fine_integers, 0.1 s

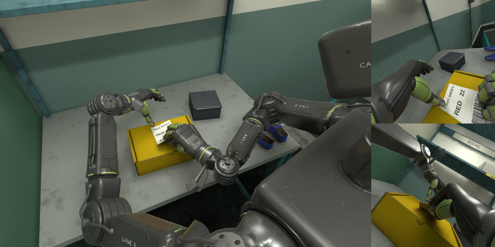R 449 72 115, 79 15 -59, 58 9 81, 0, tips 15 41 123, 21 52 125, 4 52 124, -12 51 121, -28 50 109. L 571 42 131, -9 -46 -88, -56 76 -34, 90, tips 15 6 125, 21 -99 125, 4 -99 126, -12 -100 122, -27 -96 106. Base. Camera 37 305 657, 57 -42 -71, -59 -81 1
44945,7232,11462,15365,18196,9356,0,1507,4065,12326,2092,5177,12494,401,5179,12392,-1226,5093,12096,-2754,5012,10928,57073,4187,13129,8037,-27326,6323,8972,1493,555,12464,2120,-9920,12541,401,-9913,12558,-1209,-10010,12212,-2742,-9605,10648,0,0,0

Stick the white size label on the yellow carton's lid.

44696,7283,11092,15362,18204,9366,0,1700,4804,12100,2020,4375,12166,444,4800,12206,-1291,5083,12113,-2749,5008,10929,56749,3415,11814,8039,-27330,6325,8969,1504,541,12463,2113,-9902,12539,406,-9933,12557,-1204,-10030,12208,-2826,-9928,10448,5,-14,1
